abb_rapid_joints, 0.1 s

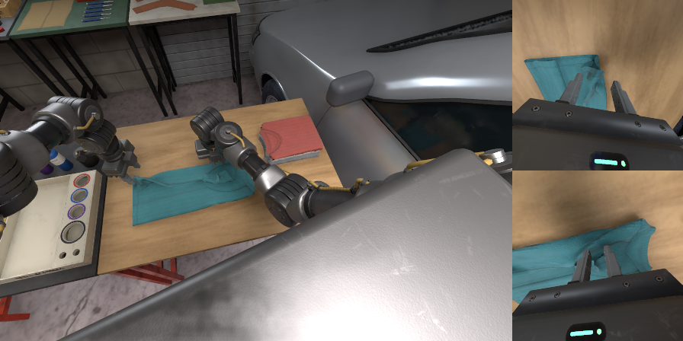R joints 28 -9 -15 71 -8 -99 -142, 565 -91 55, 2 -1 -100, -21 -98 0, 24. L joints 73 8 -101 39 -68 0 6, 632 186 74, 1 0 -100, 89 -45 1, 52. Torso joints 875. Base. Head -25 60. Camera 111 -28 754, 45 -21 -87, -42 -91 0
T_ROB_R: MoveAbsJ [27.5,-8.9,-15.3,70.7,-8.2,-98.6,-141.9], vmax, fine, tool0;
T_ROB_R: g_MoveTo 24.1;
T_ROB_L: MoveAbsJ [73.2,7.5,-101.3,38.8,-68.1,-0.4,6.2], vmax, fine, tool0;
T_ROB_L: g_MoveTo 52.3;
Set_torso [875.1];
Set_base [0.0,0.0,0.0];
Set_head [-25.1,60.0];

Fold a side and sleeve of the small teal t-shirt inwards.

T_ROB_R: MoveAbsJ [28.0,-9.1,-14.9,69.1,-8.3,-98.3,-142.1], vmax, fine, tool0;
T_ROB_L: MoveAbsJ [72.9,5.4,-102.0,34.4,-68.5,1.0,6.2], vmax, fine, tool0;
